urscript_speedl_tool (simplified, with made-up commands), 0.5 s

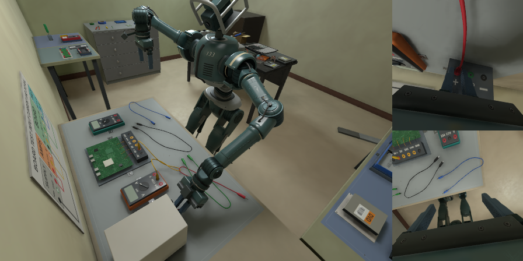R -240 385 958, 0 100 0, -57 0 82, 110. L -31 664 305, -58 70 -42, 59 0 -81, 18. Base. Camera 709, 4 66 75, 100 -6 0

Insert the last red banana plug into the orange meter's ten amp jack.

right: speedl(in_tool([0.000, 0.000, 0.000, 0.00, 0.00, 0.00]), a=5)
right: rq_move(0)
left: speedl(in_tool([0.010, 0.019, -0.137, -0.22, 0.17, -0.36]), a=5)
left: rq_move(149)
set_base([0.000, 0.000, 0.000])
